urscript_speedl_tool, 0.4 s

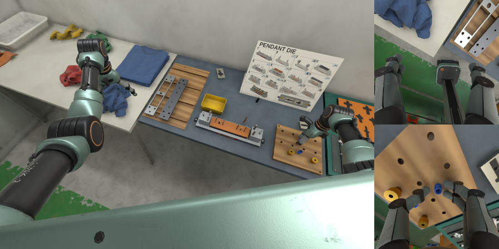R 575 762 348, 0 100 0, 77 0 63, 25, tips 0 -22 145, 12 21 146, -12 20 146. L -319 589 497, 0 100 0, 99 0 14, 126, tips 0 75 145, 12 -74 147, -12 -74 147. Base. Camera 807, 0 87 50, 100 0 0

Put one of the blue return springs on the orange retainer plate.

speedl(in_tool([-0.001, 0.001, 0.005, 0.00, 0.00, 0.00]), a=5) # right
rq_move(203) # right
set_thumb([0.000, 0.000, 0.000]) # right
set_index([0.000, 0.000, 0.000]) # right
set_middle([0.000, 0.000, 0.000]) # right
speedl(in_tool([0.001, 0.000, 0.001, 0.00, 0.00, 0.00]), a=5) # left
rq_move(0) # left
set_thumb([0.000, 0.000, 0.000]) # left
set_index([0.000, 0.000, 0.000]) # left
set_middle([0.000, 0.000, 0.000]) # left
set_base([0.000, 0.000, 0.000])
